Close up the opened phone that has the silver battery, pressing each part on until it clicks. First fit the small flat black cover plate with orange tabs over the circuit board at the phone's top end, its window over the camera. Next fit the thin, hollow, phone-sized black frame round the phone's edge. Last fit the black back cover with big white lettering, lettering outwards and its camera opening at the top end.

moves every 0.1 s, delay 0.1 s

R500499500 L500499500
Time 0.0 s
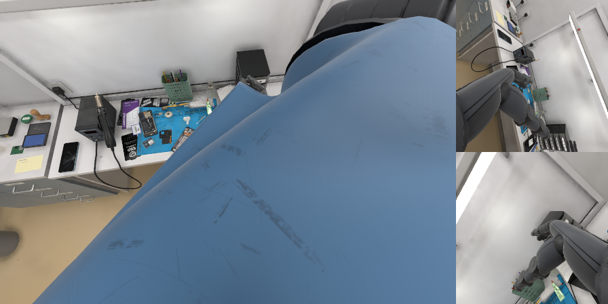C569 R515650374411496546546504589096t517487622i529606624m506607625r482607621e576605282 L438647260540492591584463460096t517513622i529394624m506393625r482393621e463605146 E447569

E510499
E535497
E569495
E598493
E612492
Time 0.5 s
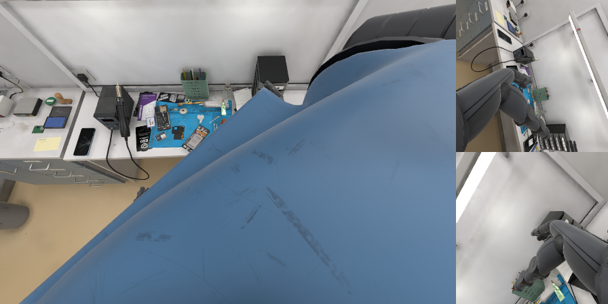C568 R533648373417496556556504583096t517487622i529606624m506607625r482607621e583603275 L444645269550492586579463451096t517513622i529394624m506393625r482393621e455603152 E461568

E608492
E584494
E550497
hold
hold
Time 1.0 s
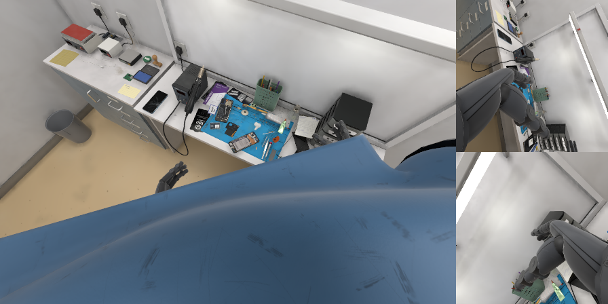C566 R593649331457496590590504543096t517487622i529606624m506607625r482607621e586604221 L463647286587492549543463418096t517513622i529394624m506393625r482393621e414604180 E484566

hold
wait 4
Rm500491501r500497501
Rm500466493r502477499
Rm500444472r505443481
Ri500499500m500448457r505439456
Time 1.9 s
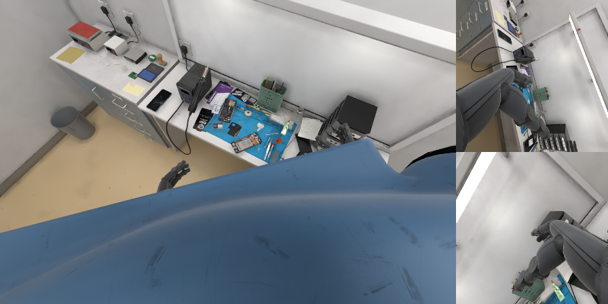C566 R595649328460496591591504541092t517487622i529606624m506585623r483593622e586604218 L464647287588492547541463417096t517513622i529394624m506393625r482393621e412604182 E485566

Rm500470461r503458450
hold
Rm500497491r500498486
Rm500500495r500500494
R498499500500499499500t500504501i499491501m500500496r500501496
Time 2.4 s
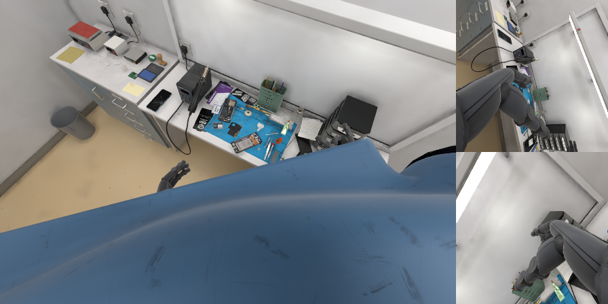C566 R595649328460496591591504541071t517487622i529605624m506543578r487540570e586604218 L464647287588492547541463417096t517513622i529394624m506393625r482393621e412604182 E485566

R494498503500498497500t500509502i499486502
R489497506500496495500t500511502i499484498
R485495508499493492500t500512500i499487492
R483495509499491489500t500511496i499489488
R481495510499489487500t500510492i500496493
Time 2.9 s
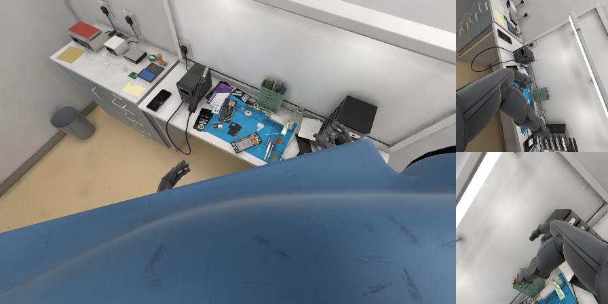C566 R590648331452501588588496548047t517500624i527585620m506544575r487540567e588604220 L464647287588492547541463417096t517513622i529394624m506393625r482393621e412604182 E485566

R479494512499488486500t500510491i500500499
R479493512499488486500t500514499i499490498m500500498r500500498
R479494512499488486500t500499499i500499498m500501500r500499500
R478494512499488486500t500501498i500499500m500501500r500500501
R478493512499488485500t501509496i500494499m500500499r500500499
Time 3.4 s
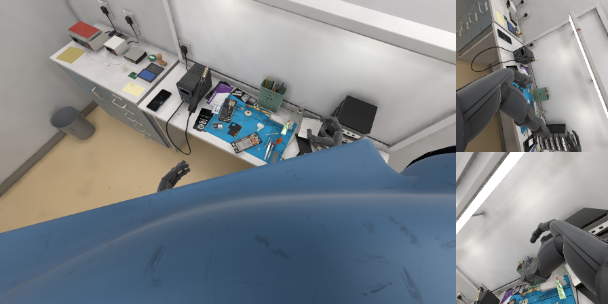C566 R577646338435519574569474567033t517512617i527579614m506544575r487540566e595602225 L464647287588492547541463417096t517513622i529394624m506393625r482393621e412604182 E485566

R478494511499488485500t500499496i500502499m500499500r500501500
R478494512499487486500t500502500i500496498m500499499r500500499
R478494512498487486500t500492500i501507500m500500501r500500501
R478493512498488485500t500496498
R477493512499488485500t500497497
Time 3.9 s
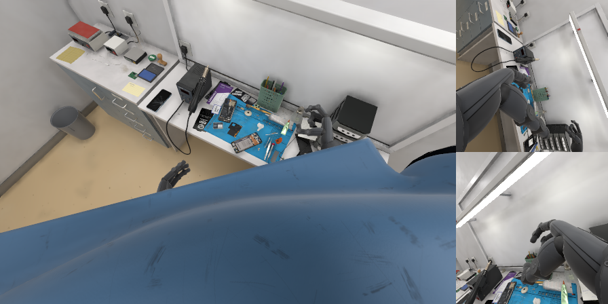C566 R566645343429539558545462581031t517513614i527578613m506544574r487540566e603599233 L464647287588492547541463417096t517513622i529394624m506393625r482393621e412604182 E485566

R477493512499488486500
R477493511499488486500
R477494511499488486500
R477493512499487486500
R477493512499487485500
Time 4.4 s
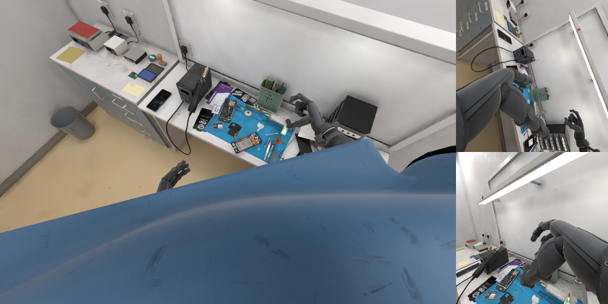C566 R553643350430559541514455588035t517511611i527581614m506544575r487540567e611594247 L464647287588492547541463417096t517513622i529394624m506393625r482393621e412604182 E485566

R476493512499488485500
R476494511499488486500
R476493511498488486500
R476493511498488486500
R476493511499488486500
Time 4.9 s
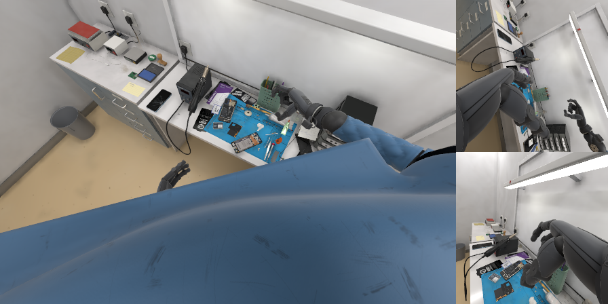C566 R541640356442578524482459589035t517511611i527581614m506544575r487540567e616584269 L464647287588492547541463417096t517513622i529394624m506393625r482393621e412604182 E485566

R476493511499488485500
R476493511499488485500e493473547
R476494511499487485500e488475544
R476494510499487486500
R475493510499488486500
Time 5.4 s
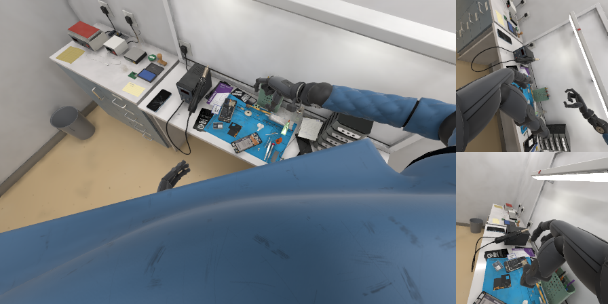C566 R528639363461592511452470582035t517511611i527581614m506544575r487540567e612571293 L464647287588492547541463417096t517513622i529394624m506393625r482393621e412604181 E485566

R475494510499488485500
R474493510498487485500
R475493510499488485500
R475493510499488486500
R475495509499490488500
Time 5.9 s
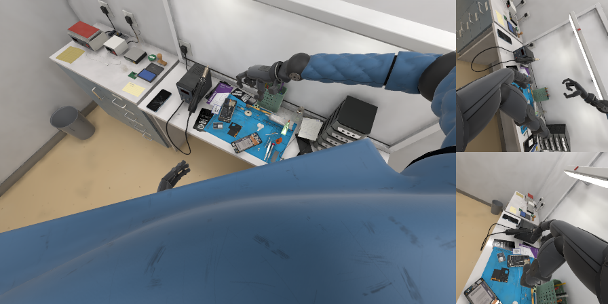C566 R516637368487599502428489569035t517511611i527581614m506544575r487540567e597561312 L464647287588492547541463417096t517513622i529394624m506393625r482393621e412604181 E485566

R477494509500492490500
R481495507500494493500
R486496505500497496500
R493498502500499499500
hold
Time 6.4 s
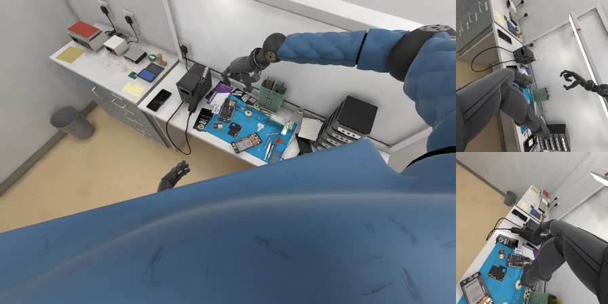C566 R507635373500600500420500560035t517511611i527581614m506544575r487540567e586559318 L464647286588492547541463417096t517513622i529394624m506393625r482393621e413604181 E485566

hold
R500498498500500500500
hold
R500499499 L500500499
R500502499e499508499 L500502499
R500506499e500515497 L500506499e494507503
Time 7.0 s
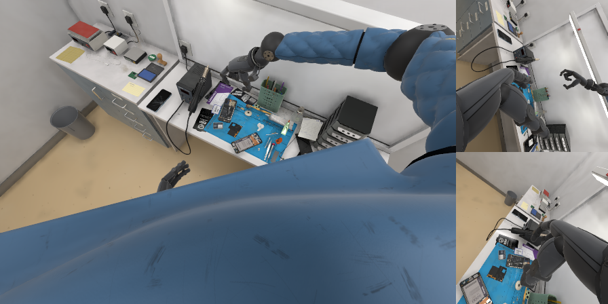C566 R507635373500600500420500560035t517511611i527581614m506544575r487540567e586561318 L464647286588492547541463417096t517513622i529394624m506393625r482393621e413605181 E485566

R500511499e501521497 L500510499e492511504
R500514499e501524497 L500515499e493515503
R500518498e500528497 L500519499e495519503
R500522499e499530497 L499522499e495521504
R500526499e498532497 L500525499e496522505
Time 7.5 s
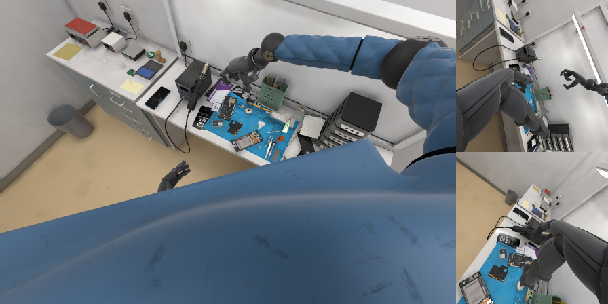C566 R510637378500600500420500560035t517511611i527581614m506544575r487540567e589568321 L467649292588492547541463417096t517513622i529394624m506393625r482393621e413607188 E485566

R500523499e499529497 L501523499e497521504
R501518499e500525498 L500519499e497520502
R501517499e500524499 L500518499e497519502
R500520499e499525499 L500519499e497520502
R499520499e499525499 L500520499e497520502
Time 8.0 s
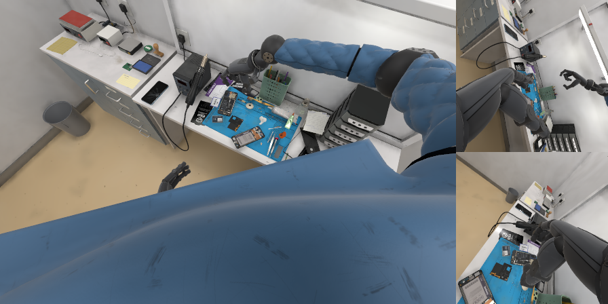C567 R511640376500600500419500559035t517511611i527581614m506544575r487540567e591573319 L470652288587492548542463417096t517513622i529394624m506393625r482393621e415609185 E485566

R500519498e500525499 L500519499e497520502
R500518499e500524499 L500520499e497520502
R501519499e500524500 L500519499e497520502
R500520499e499525499 L500520499e498520502
R500519499e499524499 L500519499e498520502
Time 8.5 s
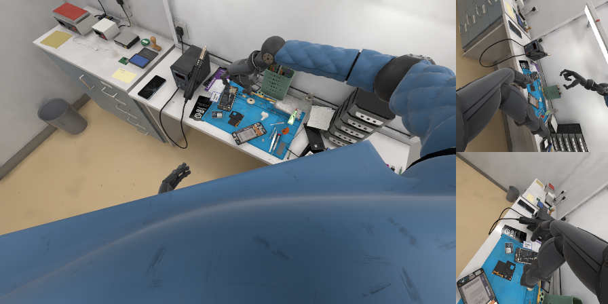C566 R509637378500600500420500559035t517511611i527581614m506544575r487540567e589572319 L467649290588492547542463417096t517513622i529394624m506393625r482393621e410605189 E485566

R500518498e500523500 L501518499e498519501
R500518499e500524500 L500519499e498520502
R500519499e500524500 L500519499e497520502
R500520499e500525500 L500520499e497520502
R500519499e500525500 L500520499e497520502
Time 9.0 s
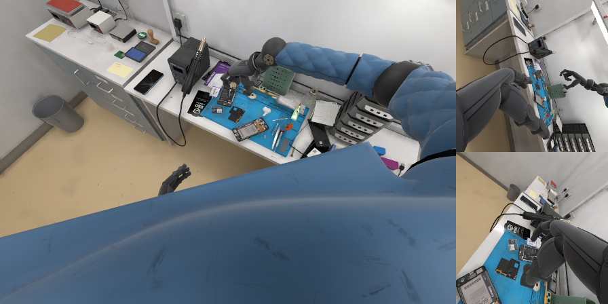C566 R510639378500600500419500559035t517511611i527581614m506544575r487540567e591576320 L469651291587492548542463417096t517513622i529394624m506393625r482393621e412607189 E485566

R500521499e500526500 L500521499e497520503
R500519499e500525500 L500520499e497520502
R500519499e500525500 L500519499e497520502
R501519499e500525500 L500519499e497520502
R500519499e500525500 L500519499e497520503
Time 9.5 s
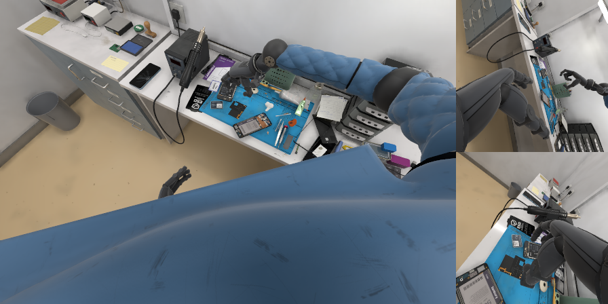C566 R506638377500600500419500559035t517511611i527581614m506544575r487540567e587577319 L465650289587492548542463417096t517513622i529394624m506393625r482393621e407605189 E485566

R500519499e500526500 L500519500e497520503
R500518499e500526500 L500518500e497520503
R500516499e501525500 L500516499e496518502
R500511499e501522500 L501512499e495516501
R500507499e500516500 L500508499e496510501
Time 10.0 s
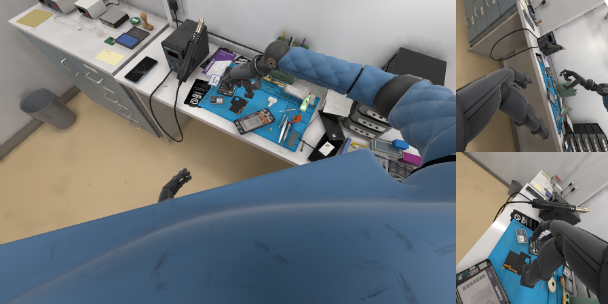C566 R510638371500600500419500558035t517511611i527581614m506544575r487540567e592580313 L469649284587492549543463417096t517513622i529394624m506393625r482393621e409605184 E485566

R500502499e499509499 Le497504502
Re498504499
L501500499
hold
hold
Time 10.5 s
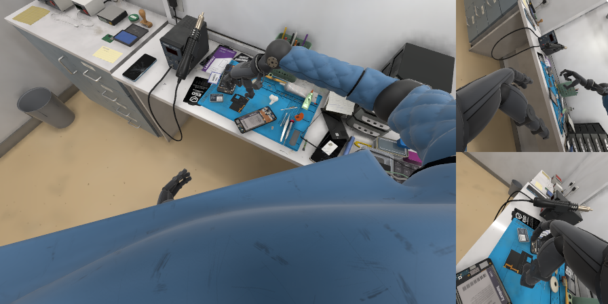C566 R510633371500600500419500559035t517511611i527581614m506544575r487540567e592577313 L469645284587492548542463417096t517513622i529394623m506393625r482393621e407600185 E485566

R500508499
R500517500
R500527500
R500533501
R500531500
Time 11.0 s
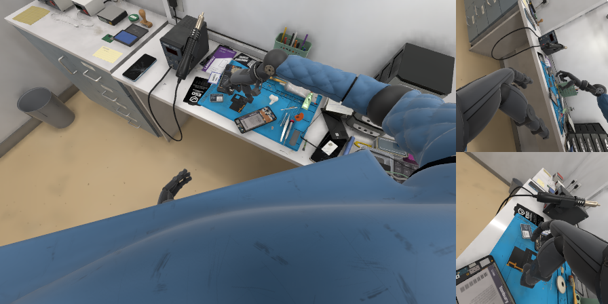C566 R510646372500600500419500559035t517511611i527581614m506544575r487540567e588581311 L469645284587492548542463417096t517513622i529394624m506393625r482393621e407600185 E485566

R500523500
R500516499
R501511499
R500507499
R500507499
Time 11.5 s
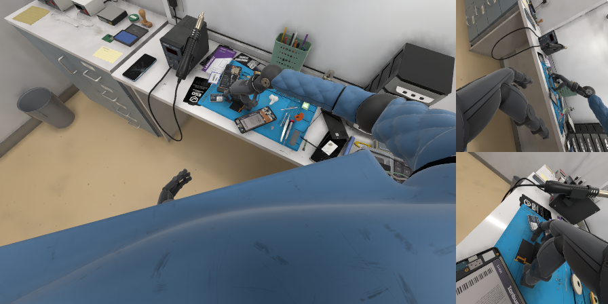C566 R510653372500600500419500559034t517511611i527580613m506544575r487540567e585584310 L469645284587492548542463417096t517513622i529394623m506393625r482393621e407600185 E485566

Ri500501500
hold
R501506498t500500501
Ri500501501
hold
